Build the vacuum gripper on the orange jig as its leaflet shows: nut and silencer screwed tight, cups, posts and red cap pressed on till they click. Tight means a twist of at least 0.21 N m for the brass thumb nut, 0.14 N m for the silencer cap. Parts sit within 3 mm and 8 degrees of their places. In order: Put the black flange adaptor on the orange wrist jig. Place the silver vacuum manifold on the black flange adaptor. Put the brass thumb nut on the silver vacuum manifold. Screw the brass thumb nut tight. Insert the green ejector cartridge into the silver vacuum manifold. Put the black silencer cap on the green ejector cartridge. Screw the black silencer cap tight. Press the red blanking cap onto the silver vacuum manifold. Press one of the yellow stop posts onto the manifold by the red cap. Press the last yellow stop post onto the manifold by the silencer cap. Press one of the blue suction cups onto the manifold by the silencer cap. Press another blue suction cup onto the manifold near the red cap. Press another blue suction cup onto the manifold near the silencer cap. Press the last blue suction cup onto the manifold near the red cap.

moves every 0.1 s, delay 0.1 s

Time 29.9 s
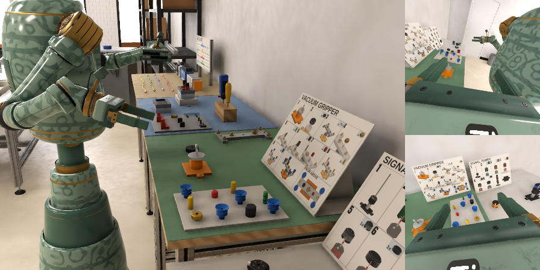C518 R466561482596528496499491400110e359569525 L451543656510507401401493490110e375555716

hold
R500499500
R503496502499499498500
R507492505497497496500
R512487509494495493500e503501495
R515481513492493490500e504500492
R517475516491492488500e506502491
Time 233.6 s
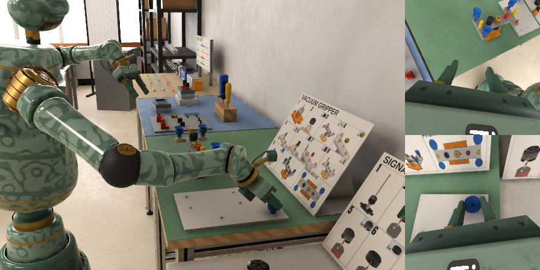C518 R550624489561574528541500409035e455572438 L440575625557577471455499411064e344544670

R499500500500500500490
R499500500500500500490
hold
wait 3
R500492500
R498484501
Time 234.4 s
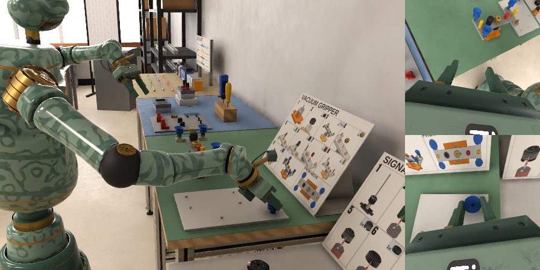C518 R550624490561574528541500409035e454572438 L440575625557577471455499411064e344544670

R492477505500499500500
R483475510500498500500
R472477517500495500500
R463480524499491501500
R458482527499490501500
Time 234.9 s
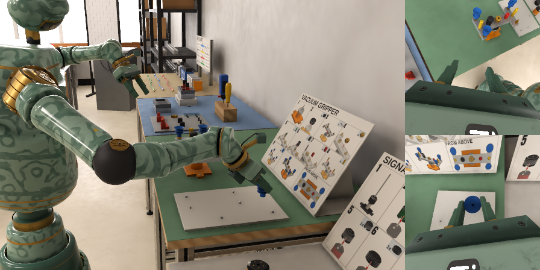C518 R541612495560574530546500411035e453568433 L440575625557577471455499411064e344544670

R457482528500490501500
R456483528500489501500
R456483528500489501500
R456484528500489501500
R457484528500489501500
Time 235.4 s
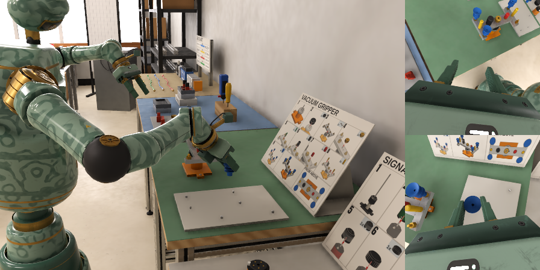C518 R518603510553575541562499421035e450564427 L440575625557577471455499411064e344544670

R457483528500489500500
R457483529500489500500
R456485528500489500500
R458486527501490500500
R463487523501492500500
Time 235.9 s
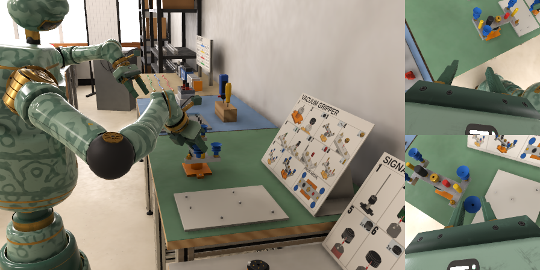C518 R493594527544574551577499436035e452563429 L440575625557577471455499411064e344544670

R469491519500494500500
R479498512500497500500
R487503507
R494503503
hold
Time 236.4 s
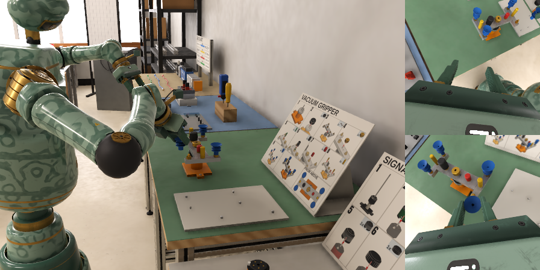C518 R483593533541574553580499440035e454565433 L440575625557577471455499411064e344544670

hold
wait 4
R505503507
R510507515
R513509518
R512509516501500500500
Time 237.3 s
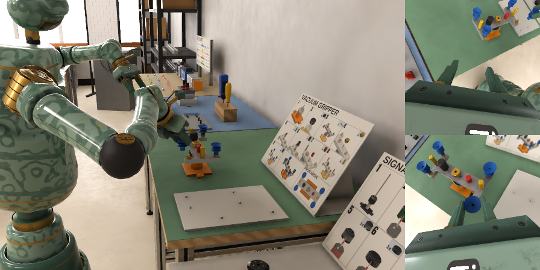C518 R486595538541574553580499440035e457567438 L440575625557577471455499411064e344544670

R508508511
R504508506
R502507503
R500505501
R500504500
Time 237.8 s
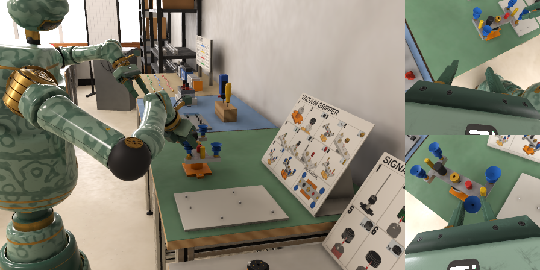C518 R489599542541574554580499440035e458570442 L440575625557577471455499411064e344544670

R500505499
R499505500
R500507499
R500505500
R500504499
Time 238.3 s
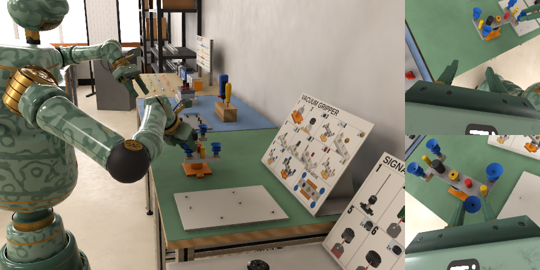C518 R489602542541574554580500441035e457571441 L440575625557577471455499411064e344544670

R500504499
R500504499499500501500
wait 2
R500501499
R500498499
hold
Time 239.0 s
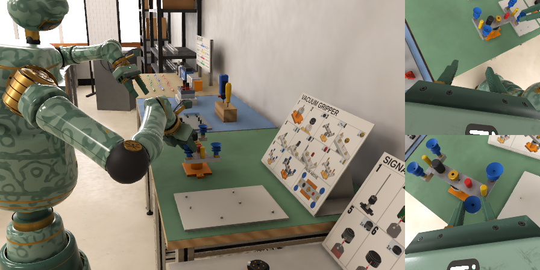C518 R489602542540574554580500441035e457571441 L440575625557577471455499411064e344544670

hold
hold
hold
R500499500
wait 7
R500499500500500500519
hold
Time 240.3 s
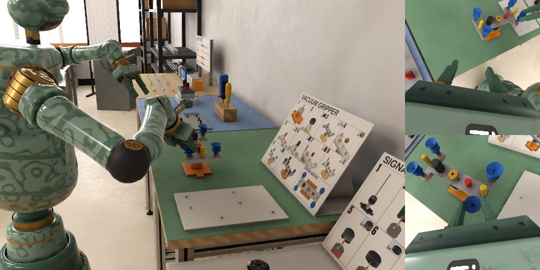C518 R489602542540574554580500441035e457571442 L440575625557577471455499411064e344544670

R499498499
hold
hold
R500500500
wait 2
R499498499
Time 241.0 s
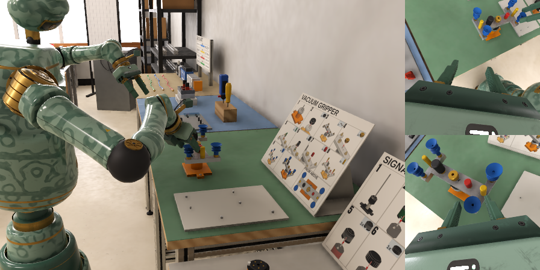C518 R490601542540574554580500441054e457571441 L440575625557577471455499411064e344544670

R497489495
R496478490
R495473479500497500500
R495472469499495500500
R495473462499493500500
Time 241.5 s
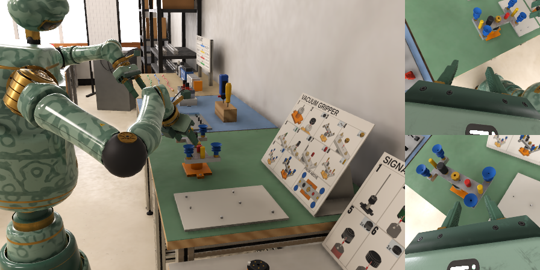C518 R487591533538574555582500443054e455563433 L440575625557577471455499411064e344544670

R495474459498492501500
R492476459498492501500
R489478460499492501500
R489482465499493501500
R492485471499495501500
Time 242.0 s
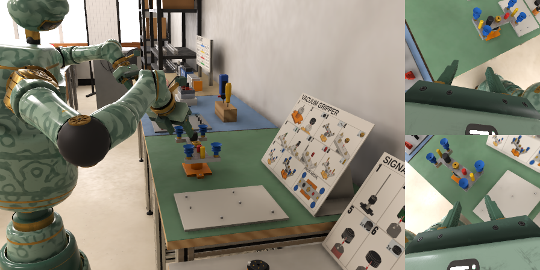C518 R483578512529576558589500455054e439549415 L440575625557577471455499411064e344544670

R496491479
R498498486500499500500
R499500493
hold
hold
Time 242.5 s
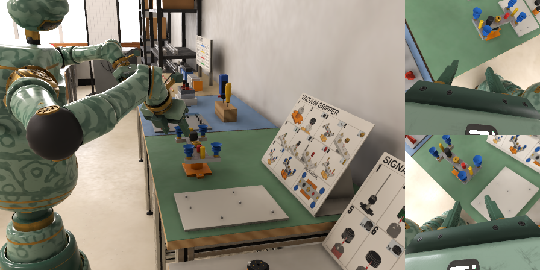C518 R481576506528576559590500457054e432545410 L440575625557577471455499411064e344544670

R500500500
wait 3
R500500499
hold
R499500500
hold
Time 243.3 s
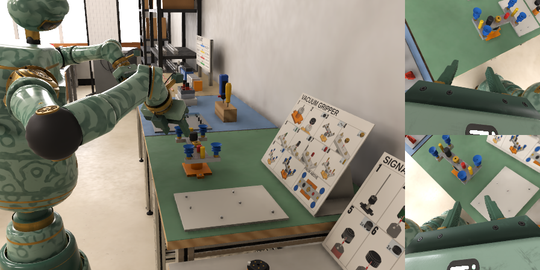C518 R481577505528576558590500457054e432545410 L440575625557577471455499411064e344544670

hold
hold
hold
hold
hold
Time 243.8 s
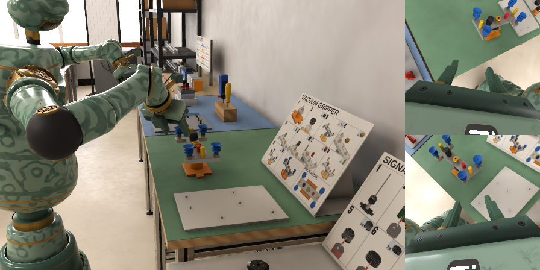C518 R481577506528576558590500457054e432545410 L440575625557577471455499411064e344544670

done
